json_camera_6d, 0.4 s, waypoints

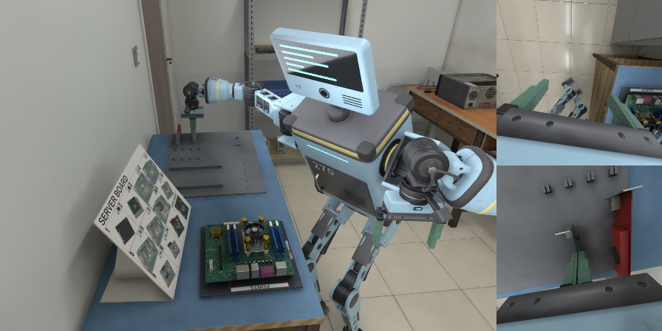R -282 -182 1770, -3 88 48, -99 2 -10, 0. L 351 170 780, 2 88 48, -100 -2 8, 110. Base. Camera 751, -1 -88 -48
{"right": {"position": [-0.282, -0.182, 1.770], "rotation": [0.099, 0.479, -0.872, -0.995, 0.020, -0.102], "gripper": 0.000}, "left": {"position": [0.351, 0.170, 0.780], "rotation": [-0.079, 0.482, -0.872, -0.997, -0.022, 0.078], "gripper": 0.110}, "base": [0.000, 0.000, 0.000]}

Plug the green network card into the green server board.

{"right": {"position": [-0.282, -0.186, 1.768], "rotation": [0.099, 0.480, -0.872, -0.995, 0.020, -0.102], "gripper": 0.000}, "left": {"position": [0.351, 0.170, 0.780], "rotation": [-0.079, 0.482, -0.872, -0.997, -0.022, 0.078], "gripper": 0.110}, "base": [0.000, 0.000, 0.000]}
